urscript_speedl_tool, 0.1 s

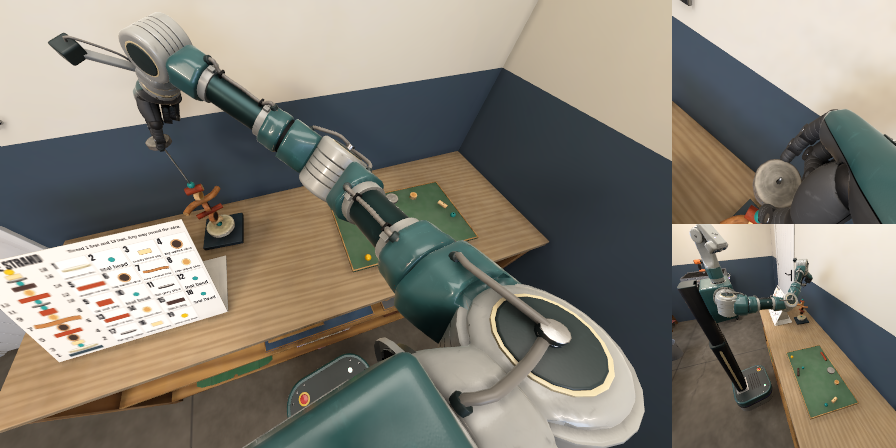R -401 300 447, -31 93 -22, -60 -1 80, 30, tips 15 16 124, 15 77 125, 6 45 62, -10 43 56, -22 42 51. Base. Head -28 55. Camera 687, 0 82 57, 100 0 0

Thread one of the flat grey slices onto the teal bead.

speedl(in_tool([-0.083, 0.000, 0.194, 0.00, 0.00, 0.00]), a=5)
rq_move(217)
set_thumb([0.000, 0.000, 0.000])
set_index([0.000, 0.000, 0.000])
set_middle([0.000, 0.000, 0.000])
set_ring([0.000, 0.000, 0.000])
set_little([0.000, 0.000, 0.000])
set_base([0.000, 0.000, 0.00])
set_head([0.00, 0.00])
